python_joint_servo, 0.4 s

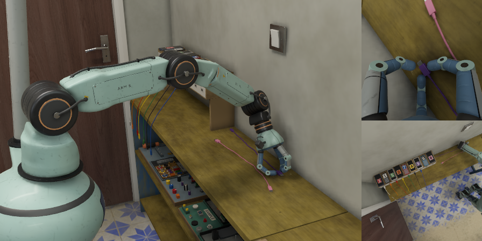R joints -6 72 47 -39 59 -69, 665 -60 767, 7 -53 -85, -10 84 -53, 26, tips 0 -22 133, 18 10 132, -19 10 133. Torso joints 277. Base. Camera -122 -1028 1460, 38 85 -37, 90 -42 -5
arm.servo_j([-0.105, 1.251, 0.817, -0.684, 1.034, -1.203])
arm.gripper.move(0.026)
arm.move_thumb(0.000, -0.022, 0.133)
arm.move_index(0.018, 0.010, 0.132)
arm.move_middle(-0.019, 0.010, 0.133)
torso.move(0.277)
base.move(0.000, 0.000, 0.000)

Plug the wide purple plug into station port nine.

arm.servo_j([-0.104, 1.254, 0.815, -0.686, 1.034, -1.202])
arm.gripper.move(0.014)
arm.move_thumb(0.000, -0.016, 0.132)
arm.move_index(0.012, 0.007, 0.132)
arm.move_middle(-0.012, 0.007, 0.133)
